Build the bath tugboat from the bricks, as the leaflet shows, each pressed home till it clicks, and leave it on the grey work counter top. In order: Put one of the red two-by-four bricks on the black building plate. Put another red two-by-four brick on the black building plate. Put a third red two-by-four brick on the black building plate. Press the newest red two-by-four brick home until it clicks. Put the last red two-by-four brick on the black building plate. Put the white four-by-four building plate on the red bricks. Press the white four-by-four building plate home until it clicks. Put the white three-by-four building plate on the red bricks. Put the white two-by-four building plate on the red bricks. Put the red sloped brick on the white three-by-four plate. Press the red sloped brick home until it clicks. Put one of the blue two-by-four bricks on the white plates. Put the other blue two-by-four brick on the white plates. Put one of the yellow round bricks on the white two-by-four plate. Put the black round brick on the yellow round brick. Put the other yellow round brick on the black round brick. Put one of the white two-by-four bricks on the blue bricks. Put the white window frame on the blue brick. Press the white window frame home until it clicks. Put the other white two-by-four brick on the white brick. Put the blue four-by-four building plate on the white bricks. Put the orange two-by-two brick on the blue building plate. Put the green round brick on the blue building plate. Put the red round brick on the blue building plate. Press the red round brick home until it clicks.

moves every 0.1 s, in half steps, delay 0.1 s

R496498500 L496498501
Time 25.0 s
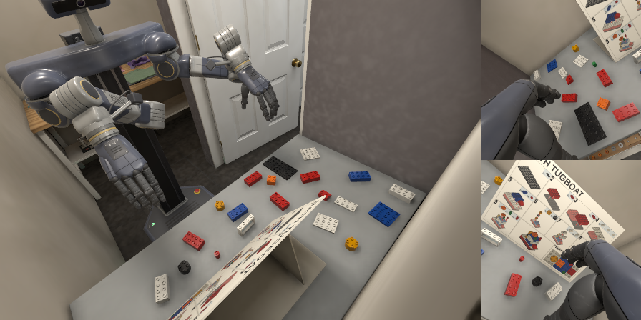C542 R430597343500600500569500427096t515488623i521606624m504606625r487607622l472604602e410592420 L500601422500600500431500573096t515512623i521394624m504394625r487393622l472396602e485597504

Re496516484
Re488542464
R497500499e481552447 L497498499
Re476554445
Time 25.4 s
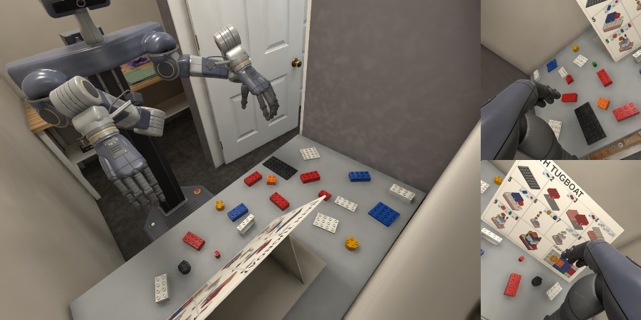C542 R430597343499600500569500427096t515488623i521606624m504606625r487607622l472604602e409596417 L500601422500600500431500573096t515512623i521394624m504394625r487393622l472396602e485597504

Re473548442
Re470540441
Re467536442
Re465530443
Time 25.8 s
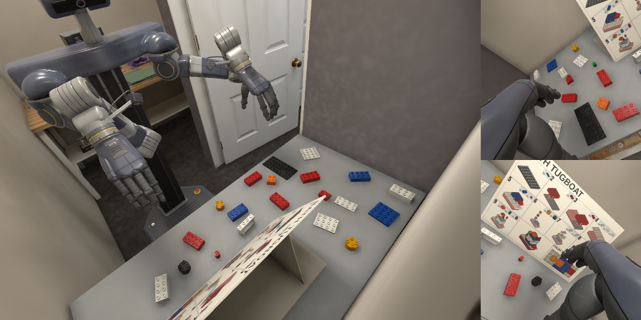C542 R430597343499600500569500427096t515488623i521606624m504606625r487607622l472604602e403607404 L500601422500600500431500573096t515512623i521394624m504394625r487393622l472396602e485597504

Re465526445
Re467520449
hold
hold
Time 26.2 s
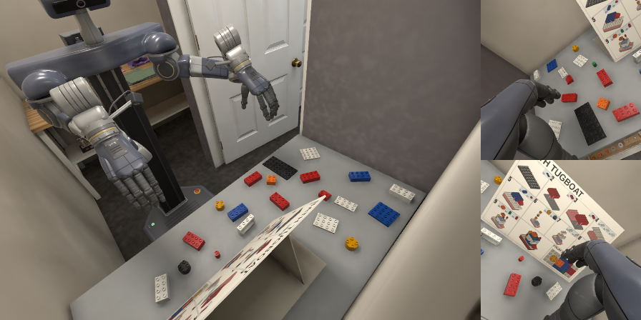C542 R430597343499600500569500427096t515488623i521606624m504606625r487607622l472604602e395613392 L500601422500600500431500573096t515512623i521394624m504394625r487393622l472396602e485597504

hold
R466518511495500493500
R433540522492500490500e475562534
R418550526492500490500e472568550
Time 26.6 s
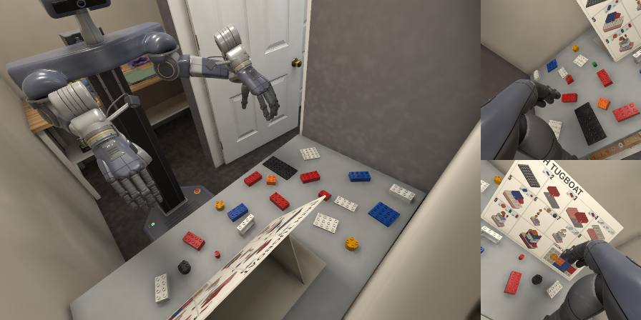C542 R425600345502600498569497427096t515488623i521606624m504606625r487607622l472604602e393616392 L500601422500600500431500573096t515512623i521394624m504394625r487393622l472396602e485597504

R414552527493500492500e465566548
R412556528493500494500e451568539
R414558527493500494500e441568536
R418560526493500494500
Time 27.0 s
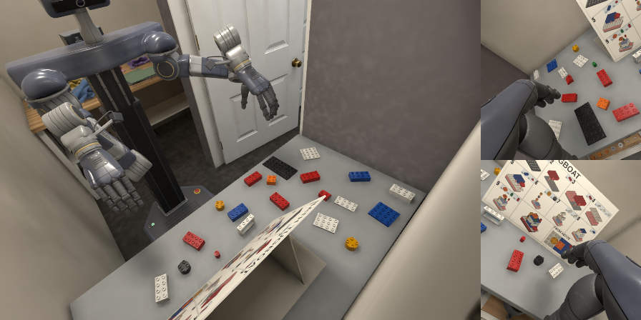C542 R407612351509599491568488428096t515488623i521606624m504606625r487607622l472604602e385631403 L500601422500600500431500573096t515512623i521394624m504394625r487393622l472396602e485597504

R421562524493500494500
R433558522493500494500
R451548517493502494500
R473528508
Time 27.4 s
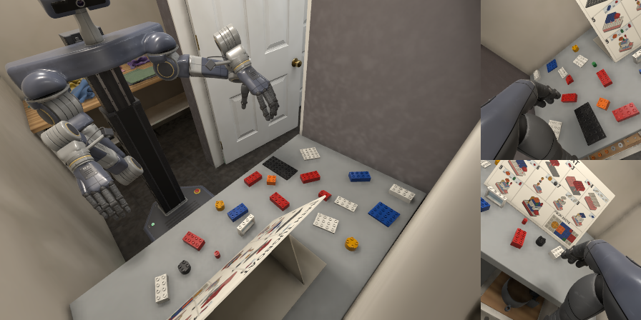C542 R391626357514598485567479429096t515488623i521606624m504606625r487607622l472604602e361649416 L499601422500600500431500573096t515512623i521394624m504394625r487393622l472396602e485597504

R490510502
hold
hold
hold
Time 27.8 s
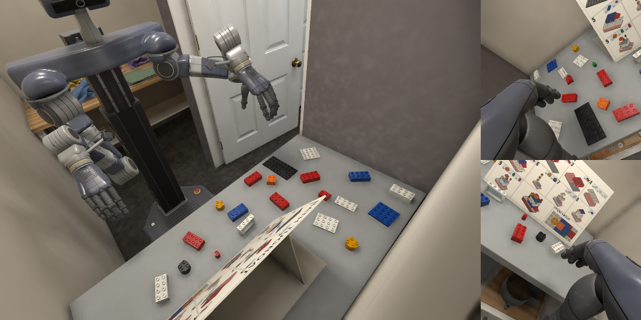C542 R390628357514598484567479429096t515488623i521606624m504606625r487607622l472604602e359650418 L500601422500600500431500573096t515512623i521394624m504394625r487393622l472396602e485597504

hold
R496498501
R494498502
R496498501
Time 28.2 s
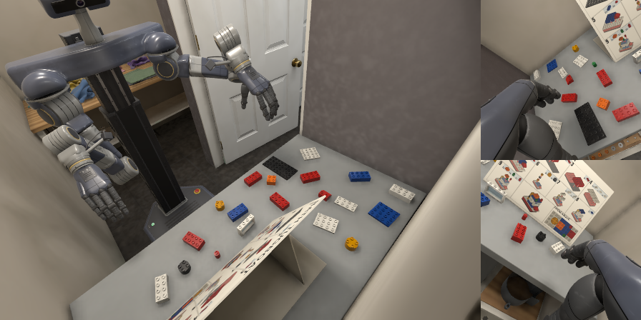C542 R390628357514598485567479429096t515488623i521606624m504606625r487607622l472604602e359650418 L500601422500600500431500573096t515512623i521394624m504394625r487393622l472396602e485597504

hold
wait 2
L471520518500504500500
L446540536500508500500
L434548545500510500500
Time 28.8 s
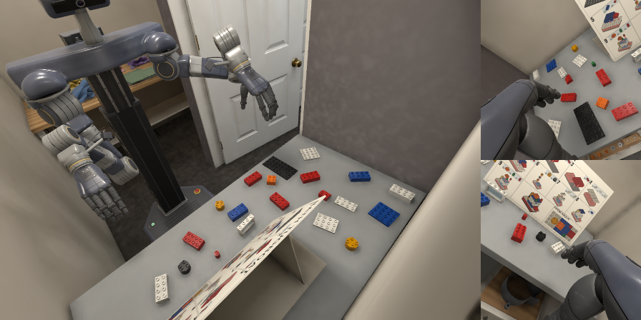C542 R390628357514598485567479428096t515488623i521606624m504606625r487607622l472604602e359649417 L497603424500600500432500574096t515512623i521394624m504394625r487393622l472396602e485599505

L430552547500508500500e468552545
L430554547500506500500e463552547
L430554547500506500500e457554545
L432556546501508502500
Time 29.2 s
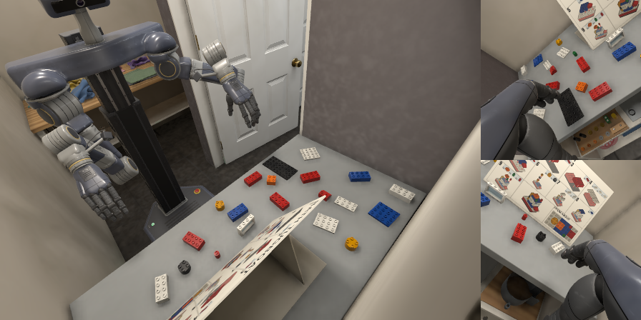C542 R390627357514598485567479429096t515488623i521606624m504606625r487607622l472604602e359649417 L481616435500600499437501578096t515512623i521394624m504394625r487393622l472396602e475615518

L434556545503508501500
L434558545502508499500
L435560543500506500500e412560550
L447554534501506502500e410550544
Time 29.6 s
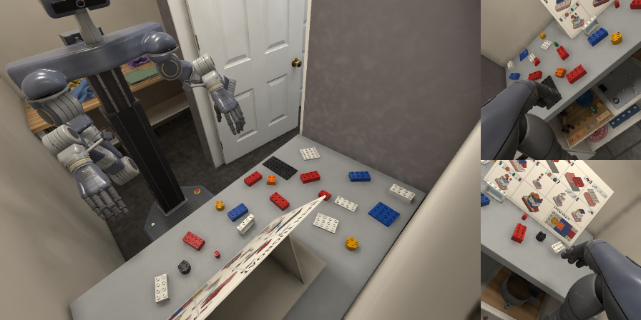C542 R390627357514598485567479428096t515488623i521606624m504606625r487607622l472604602e359649417 L468628444500600500441500581096t515512623i521394624m504394625r487393622l472396602e463625526

L461546526501508502500e417538535
L479528513e450520520
L493508503
hold
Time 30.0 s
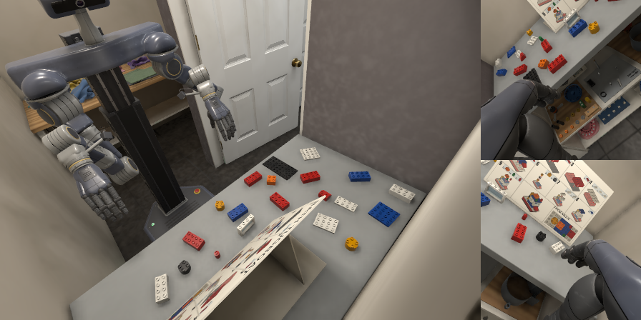C542 R389627357514598485567479429096t515488623i521606624m504606625r487607622l472604602e359650417 L460638450499600500445500584096t515512623i521394624m504394625r487393622l472396602e446634534

hold
hold
hold
hold
L497498503
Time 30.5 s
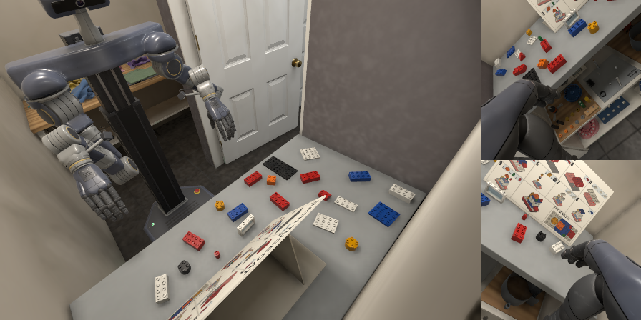C542 R389627357514598485567479429096t515488623i521606624m504606625r487607622l472604602e359649417 L460638450499600500445500584096t515512623i521394624m504394625r487393622l472396602e446634534

hold
hold
hold
B502502500
B508510500
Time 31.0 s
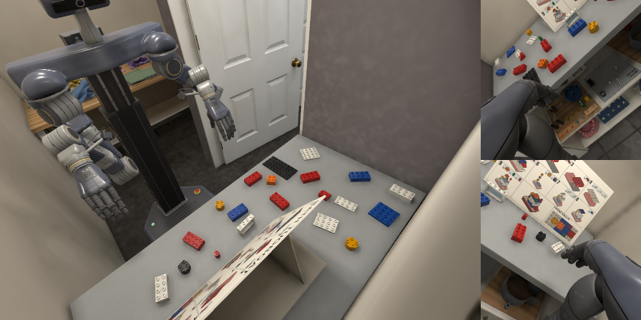C542 R390627357514598485567479429096t515488623i521606624m504606625r487607622l472604602e360649417 L460638450499600500445500584096t515512623i521394624m504394625r487393622l472396602e447634534

L500500500 B516520500
L507502502500500500500 B523530500
B529539500
B534545500
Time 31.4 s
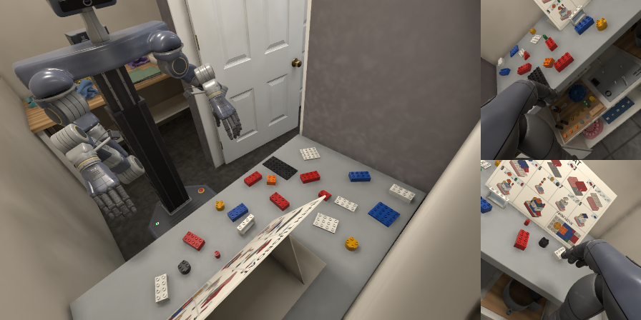C542 R398627358515598485567479428096t515488623i521606624m504606625r487607622l472604602e369649418 L469637451500600500445500584096t515512623i521394624m504394625r487393622l472396602e456634535

B537547500
L498500501 B537547500
B536546500
B533542500
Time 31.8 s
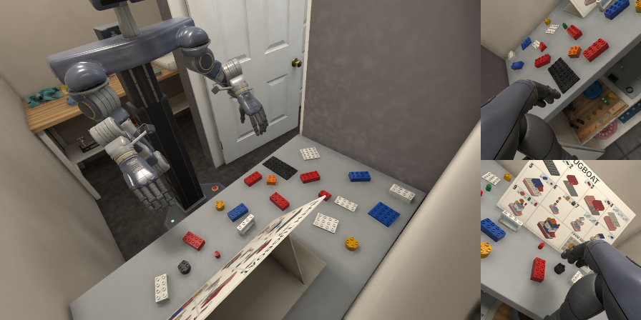C542 R429628361514598485567479428096t515488623i521606624m504606625r487607622l472604602e402649422 L499638454500600500445500584096t515512623i521394624m504394625r487393622l472396602e489634538

B528535500
B521527500
B513518500
B505508500
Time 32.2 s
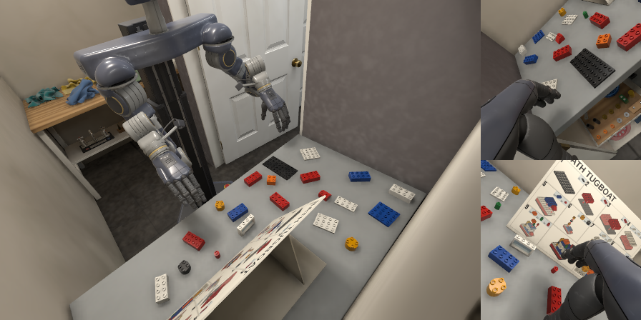C542 R447627362514598485567479429096t515488623i521606624m504606625r487607622l472604602e416649423 L517638456499600500445500584096t515512623i521394624m504394625r487393622l472396602e503634539

hold
hold
hold
hold
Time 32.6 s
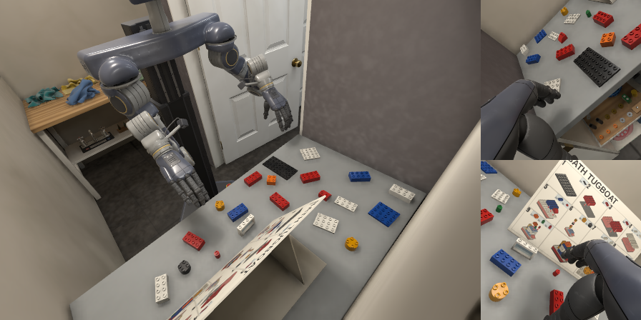C542 R447627363514598485567479428096t515488623i521606624m504606625r487607622l472604602e418649423 L518637456500600500445500584096t515512623i521394624m504394625r487393622l472396602e505634540

hold
hold
hold
hold
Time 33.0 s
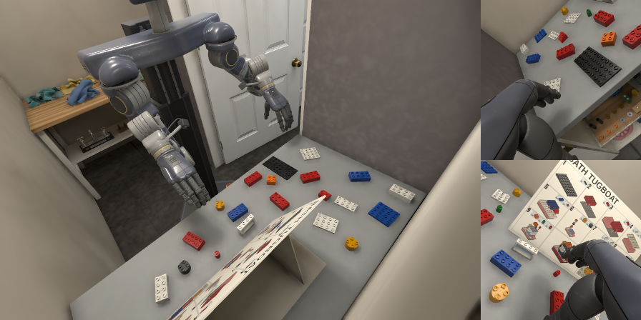C542 R449628363514598485567479429096t515488623i521606624m504606625r487607622l472604602e418649423 L519638456500600500445500584096t515512623i521394624m504394625r487393622l472396602e505634540

hold
Ri501500500r500494501l500499501
Ri502500500m501500500r500467498l502482507
Rm502500500r502439474l505451500
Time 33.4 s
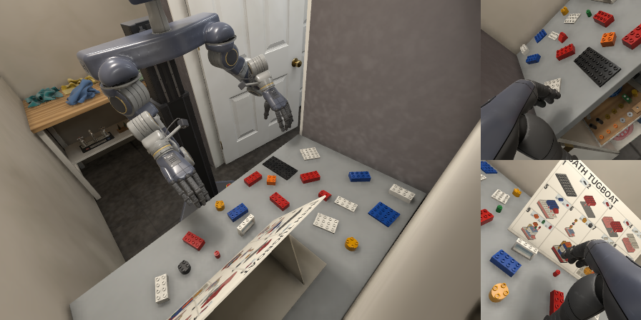C542 R448627363514598485567479429096t515488623i521606624m504606625r487605622l472604602e418649423 L518638456500600500445500584096t515512623i521394624m504394625r487393622l472396602e505634540

Ri502500500m502500500r502446453l507438474
Rr504471452l505458454
Rr502495473l504485462
Rr500499489l500501482
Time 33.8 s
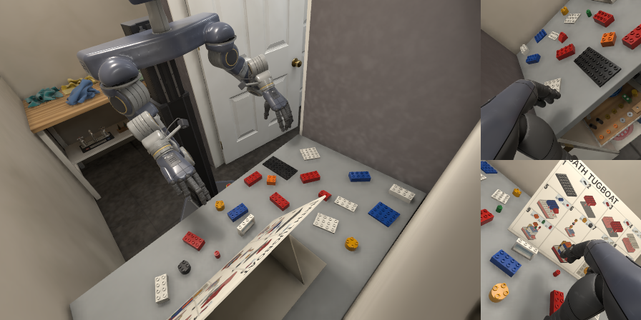C542 R448627363514598485567479428096t515488623i524605624m506606625r490541579l478539580e418649423 L518638456500600500445500584096t515512623i521394624m504394625r487393622l472396602e505634540

Rr500500495l501501493
R503496501500494500500t500507501i500490501m500492500
R513490501503480501500t500512501i500485501m500488500
R524490501503470503500t500512501i500487500m500488500l500500499
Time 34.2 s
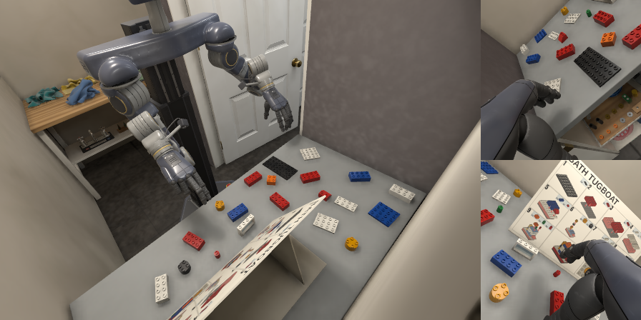C542 R449627363515598485568479430096t515489623i524602625m506604625r490540567l479539561e419649423 L518638456500600500445500584096t515512623i521394624m504394625r487393622l472396602e505634540

R534494504501466504500t500513500i500489500m500488500
R539500506502466506500t500513500i500488500m500488500
R545504506504466505500t500513500i500488500m500488500
R552508507503464503500t500510500i500495500m500489500
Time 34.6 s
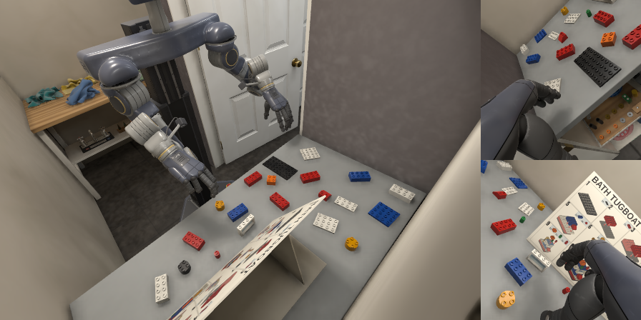C542 R456626363514599491584483448065t515506624i524584626m506588625r490540566l479539560e426645417 L519638456500600500445500584096t515512623i521394624m504394625r487393622l472396602e505634540

R559512507501464504500t500504500i500497500m500495500
R563514507501466504500t500503500m500496500
R566518509501466504500i500497500
R568520510501466504500t501511498i499493499m500494498r500500498l500500498
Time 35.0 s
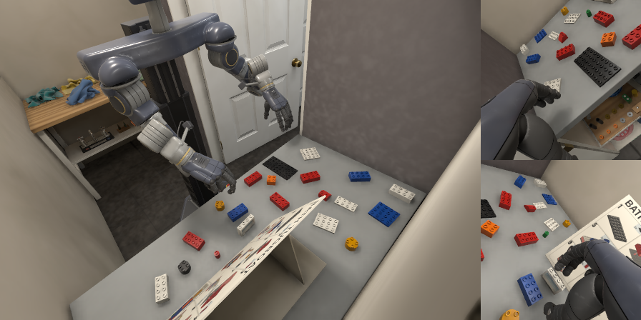C542 R469629365512599497595487473048t515515624i524578625m506578625r490540566l479539560e430643414 L518638456500600500445500584096t515512623i521394624m504394625r487393622l472396602e505634540

R570522509501466504500t500502500i500498500m500498500r500500499l500499500
R570524509500466504500t500498500i500502500m500501500r500500501
R568524510499464503500r500500501l500500501e526482494
R566526510499464503500
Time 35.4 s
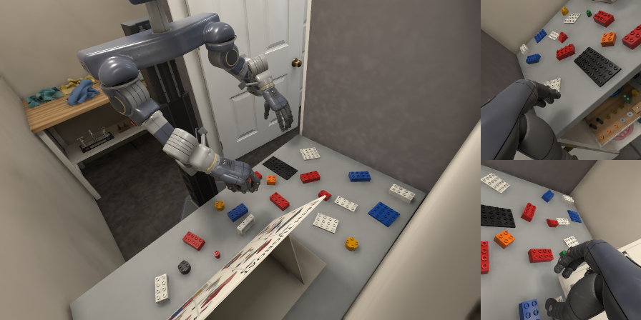C542 R487635367508600501600492503042t515518624i524575625m506576625r490540566l478539560e436638411 L519638456500600500445500584096t515512623i521394624m504394625r487393622l472396602e505634540

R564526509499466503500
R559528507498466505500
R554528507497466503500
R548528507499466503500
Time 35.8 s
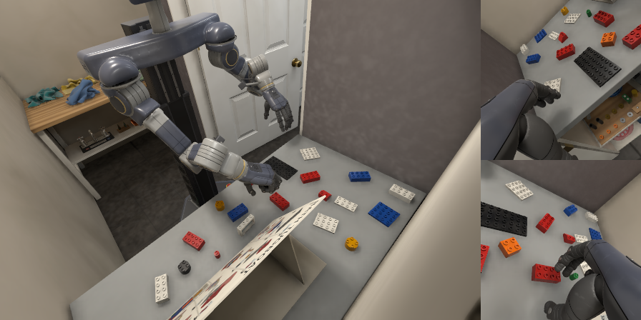C542 R500641368504600502596495526045t515517624i524577625m506577625r490540566l478539560e440635409 L519638456500600500445500584096t515512623i521394624m504394625r487393622l472396602e505634540

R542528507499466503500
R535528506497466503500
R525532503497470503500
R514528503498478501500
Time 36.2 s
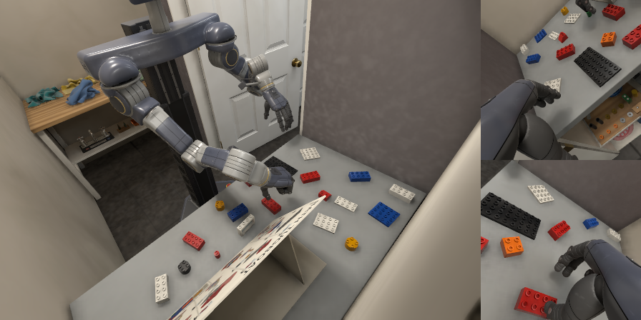C542 R510647370501600501586499551045t515517624i524577625m506577625r490540566l478539560e444629404 L519638456500600500445500584096t515512623i521394624m504394625r487393622l472396602e505634540

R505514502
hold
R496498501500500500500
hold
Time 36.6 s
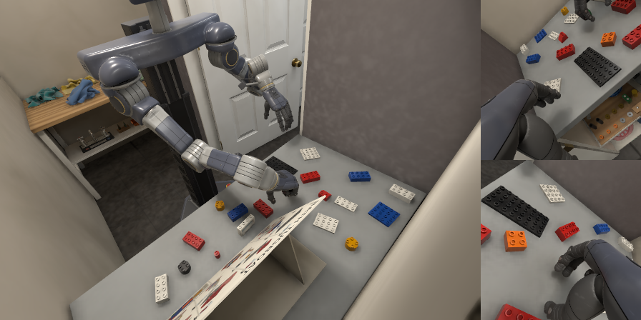C542 R512651370500600500580500559045t515517624i524577625m506577625r490540566l478539560e445627403 L519638456500600500445500584096t515512623i521394624m504394625r487393622l472396602e505634540

R497498499
R492492497
R483480494499498498500
R468474489
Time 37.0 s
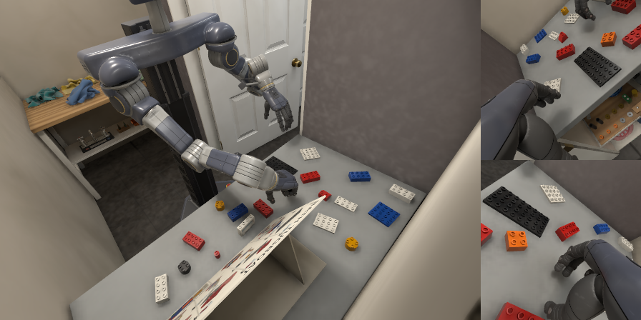C542 R512650370500600500580500560045t515517624i524577625m506577625r490540566l478539560e445627402 L519638456500600500445500584096t515512623i521394624m504394625r487393622l472396602e505634540

R450476483500498500500
R442484478500496500500
R446496478500496500500
R461502483
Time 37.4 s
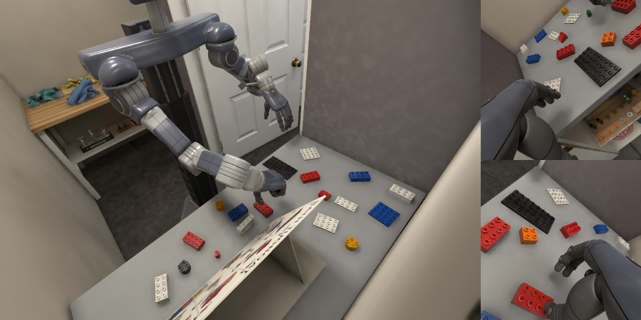C542 R501646366501600500579500562045t515517624i524577625m506577625r490540566l478539560e443629400 L518638456500600500445500584096t515512623i521394624m504394625r487393622l472396602e505634540

R480500493500498500500
hold
hold
R500520504501500502500
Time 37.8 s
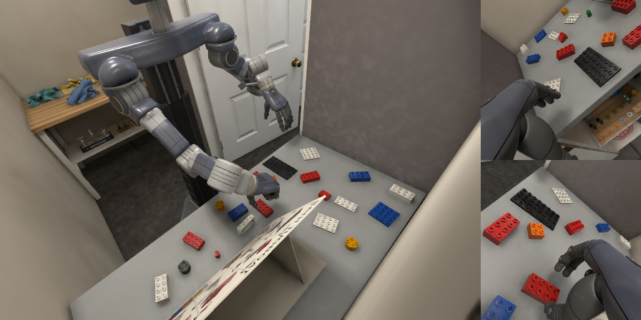C542 R498646364501600500578500563045t515517624i524577625m506577625r490540566l478539560e441630399 L519638456500600500445500584096t515512623i521394624m504394625r487393622l472396602e505634540

R500540506
R500542504
R498532501
R497524499
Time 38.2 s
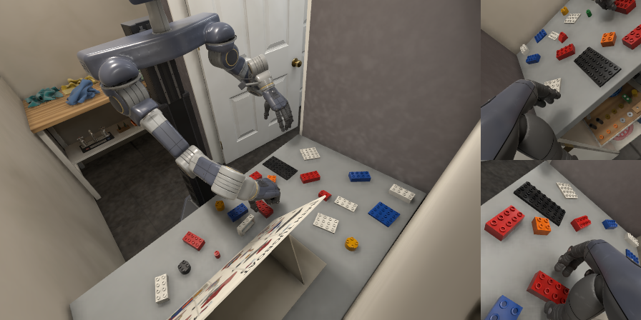C542 R498654365500600500578500563045t515517624i524577625m506577625r490540566l478539560e439632401 L519638456500600500445500584096t515512623i521394624m504394625r487393622l472396602e505634540

R498516501
R496508501
hold
hold
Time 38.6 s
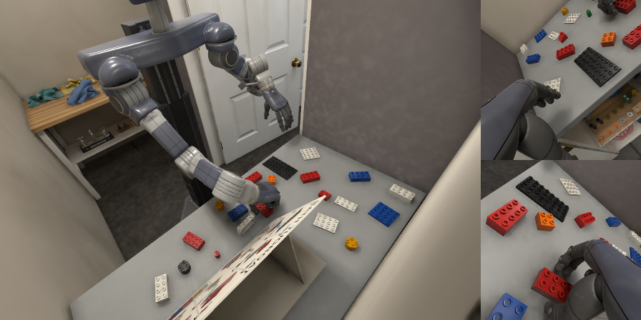C542 R498657365500600500578500563045t515517624i524577625m506577625r490540566l478539560e438633401 L519638456500600500445500584096t515512623i521394624m504394625r487393622l472396602e505634540

Rt500505500i500496500m500496500
Ri500495500
Rt500505500i500495500m500496500
Rt500504500i500495500m500496500
Rt500503500i500495500m500496500
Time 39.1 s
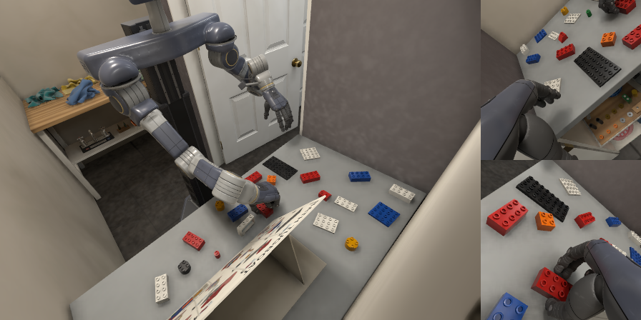C542 R498657365500600500578500563036t515521624i524572625m506573625r490540566l478539560e438633401 L519638456500600500445500584096t515512623i521394624m504394625r487393622l472396602e505634540

Rt500503500i500495500m500496500
Rt500503500i500495500m500496500
Rt500499500i500501500m500496500
Rt500501500i500499500m501500500
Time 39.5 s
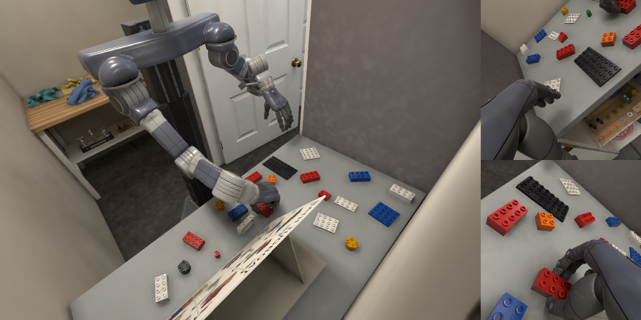C542 R498657365500600500578500563029t515523624i524567626m506568625r490540566l478539560e438633401 L519638456500600500445500584096t515512623i521394624m504394625r487393622l472396602e505634540

Rt501516496i499492498m500494498r500500499l501500499
Rt503531490i498484496m499488495r500500497l501500497
Rt504540483i497480493m499482492
Rt504538484r500500497l501500497
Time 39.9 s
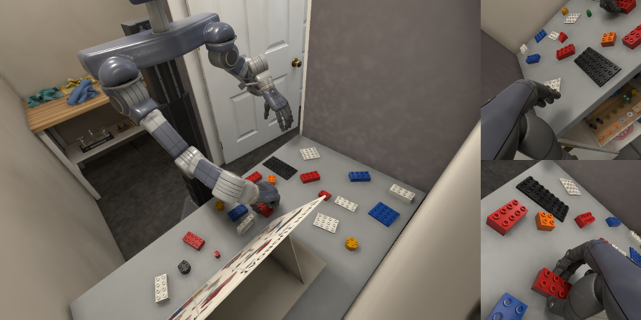C542 R498657365500600500578500563026t515526624i524566626m506567625r490540564l479539558e438633401 L519638456500600500445500584096t515512623i521394624m504394625r487393622l472396602e505634540

Rt505538484i497478492m499481492r500500497l501500497
Rr500500497
Rr500500497l500500498
Rr500500497l500500498
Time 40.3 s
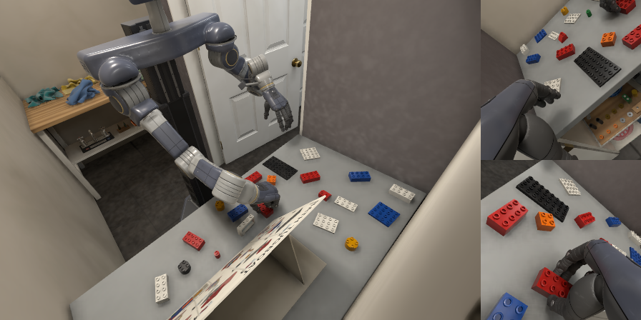C542 R498657365500600500578500563025t515526624i523566625m505566625r490540561l479539555e438633401 L519638456500600500445500584096t515512623i521394624m504394625r487393622l472396602e505634540

R498496501
R501480504t504539483r500501498l500501498
R508462514500498500500e519486503
R522460541
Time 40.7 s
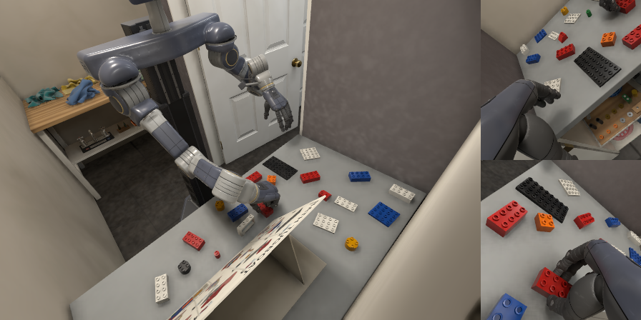C542 R498654365500600500578500563025t515526624i523566625m505566625r490540558l479540552e440632402 L518638456500600500445500584096t515512623i521394624m504394625r487393622l472396602e505634540

R539468566r499501499l500501499
R549480580
R553488585500498500500
R553494586r500501499l500501500
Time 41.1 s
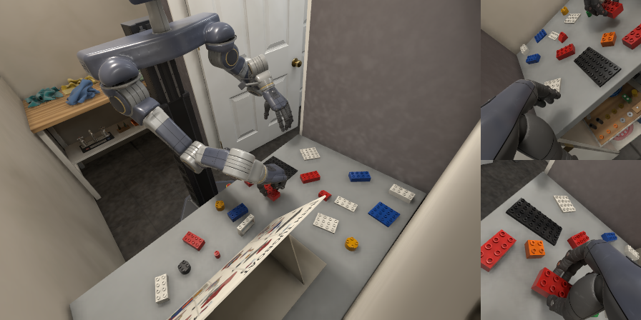C542 R506648378500600500577500563025t515526624i523566625m505566625r490541557l478541551e443632407 L519638456500600500445500584096t515512623i521394624m504394625r487393622l472396602e505634540

R553498586
R552504587500498500500
R550508583
R543514571e511496534
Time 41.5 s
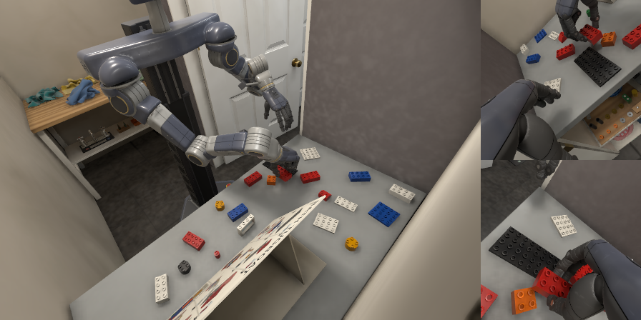C542 R519648397499600500576501565025t515526624i523566625m505566625r490542556l478542551e446632415 L519638456500600500445500584096t515512623i521394624m504394625r487393622l472396602e505634540

R532518554
R516512530
hold
hold
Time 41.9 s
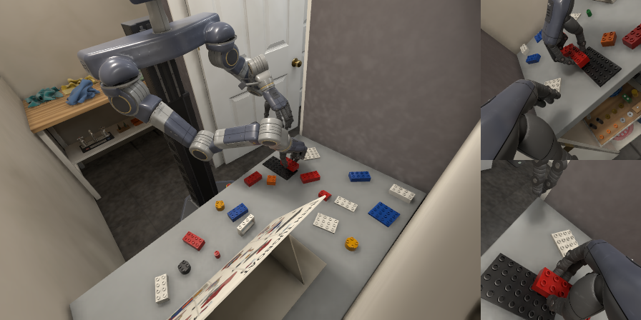C542 R527652409499600500576501565025t515526624i523566625m505566625r490542556l478542551e448631420 L519638456500600500445500584096t515512623i521394624m504394625r487393622l472396602e505634540

Rt503539483r500501499
hold
hold
R494506500504494499500
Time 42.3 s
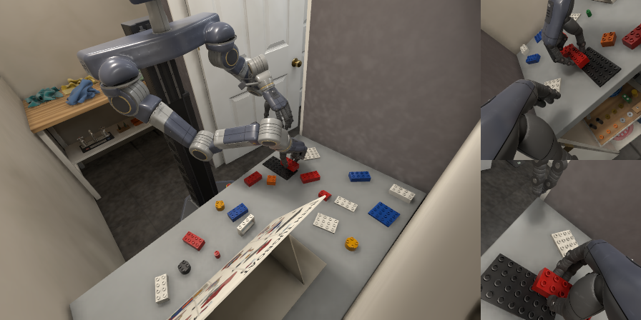C542 R527652409499600500576501565025t514526624i523566625m505566625r490543556l478542551e448631420 L519638456500600500445500584096t515512623i521394624m504394625r487393622l472396602e505634540

R491514499506492498500
R491514499
R496508500
R498502501
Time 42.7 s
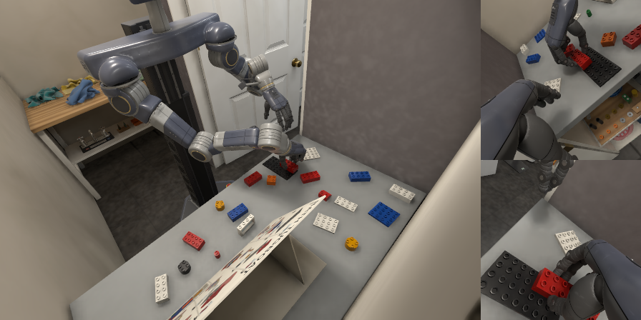C542 R526654409500600502574498567025t514526624i523566625m505566625r490543556l478542551e447632420 L519638456500600500445500584096t515512623i521394624m504394625r487393622l472396602e505634540

hold
hold
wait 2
R498496501498502501500
hold
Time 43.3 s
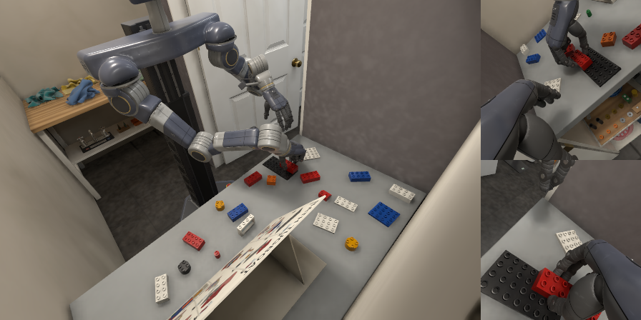C542 R526654409500600502574499567025t514526624i523566625m505566625r490543556l478542551e447632420 L519638456500600500445500584096t515512623i521394624m504394625r487393622l472396602e505634540

R498498501500502500500
R498504501500502500500
R496510501
R496514500
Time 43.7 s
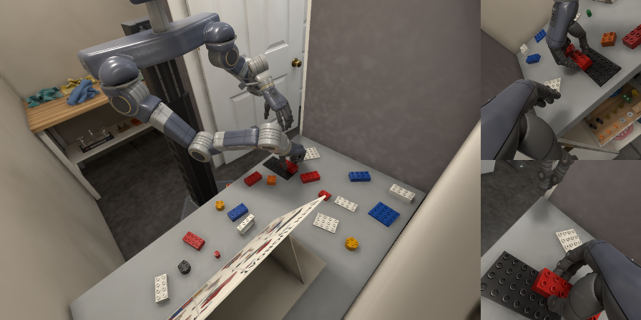C542 R526655409500600501575499566025t514526624i523566625m505566625r490543556l478542551e446632420 L518638456500600500445500584096t515512623i521394624m504394625r487393622l472396602e505634540

R496520500
R496526500
R496532500
R497536499
